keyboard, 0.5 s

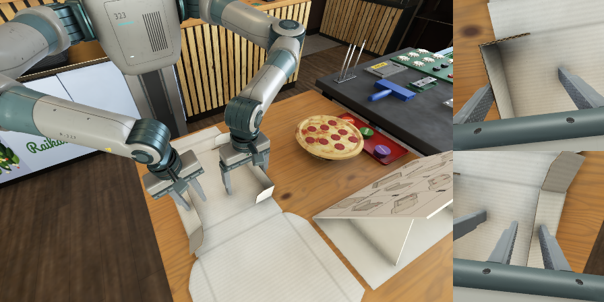R -121 532 323, 17 98 8, -87 19 -45, 40. L 28 555 398, 3 100 1, -89 3 -45, 109. Base. Camera 571, -4 72 69, 100 6 0

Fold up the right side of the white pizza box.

-
